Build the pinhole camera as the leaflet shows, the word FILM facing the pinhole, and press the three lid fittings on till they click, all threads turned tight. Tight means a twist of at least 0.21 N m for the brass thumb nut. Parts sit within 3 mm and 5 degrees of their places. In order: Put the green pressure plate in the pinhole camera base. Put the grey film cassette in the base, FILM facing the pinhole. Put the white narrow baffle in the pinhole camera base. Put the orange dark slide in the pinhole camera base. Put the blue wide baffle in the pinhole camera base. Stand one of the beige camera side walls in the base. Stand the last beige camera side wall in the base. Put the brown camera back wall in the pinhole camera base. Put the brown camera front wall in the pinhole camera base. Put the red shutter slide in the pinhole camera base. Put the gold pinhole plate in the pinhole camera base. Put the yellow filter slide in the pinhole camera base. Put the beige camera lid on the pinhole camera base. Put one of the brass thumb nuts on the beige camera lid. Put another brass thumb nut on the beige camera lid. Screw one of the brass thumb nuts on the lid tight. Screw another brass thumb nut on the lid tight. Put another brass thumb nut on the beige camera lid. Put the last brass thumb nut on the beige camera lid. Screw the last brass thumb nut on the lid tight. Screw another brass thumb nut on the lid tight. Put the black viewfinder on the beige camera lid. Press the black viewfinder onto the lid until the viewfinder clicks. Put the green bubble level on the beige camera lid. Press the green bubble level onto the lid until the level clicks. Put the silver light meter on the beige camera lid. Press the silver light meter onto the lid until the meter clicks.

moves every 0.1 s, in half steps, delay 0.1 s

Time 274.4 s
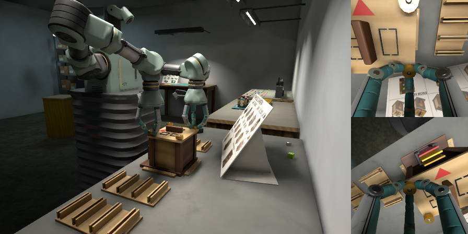C513 R479558451500600500600500508022t500482647i517510647m484510647e429471410 L521558471500600500496500600022t500518646i517490646m483490646e530506541

R497496503500634500500 L498496504499632499500
R498498504500646500500t500508496i487493494 L498496504499644499500
R498496504499648499500t500509495i486492493m512492493 L497496503500646500500i489509494
R498496504499650499500t500510495i485492492m513491493 L497496503500648500500
R499496501499650499500t500511495i484491492m514491492e500524494 L497496503500648500500
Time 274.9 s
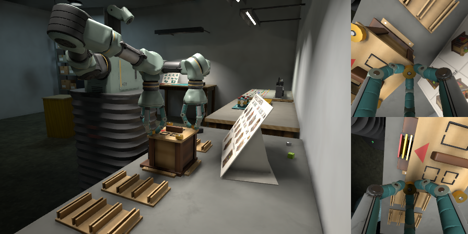C513 R479558451500600500564500423022t500482646i517510647m484510647e429475409 L521558471500600500579500561022t500518646i516489646m483490646e530501541

R499496501500650500500i484492492 L498496504500648500500
R499496501500650500500 L498496504500646500500
R500496503500650500500m513491493e502522496 L498496504500646500500
R500496503499650499500 L498496504500646500500
R499496501499650499500 L498496504500648500500
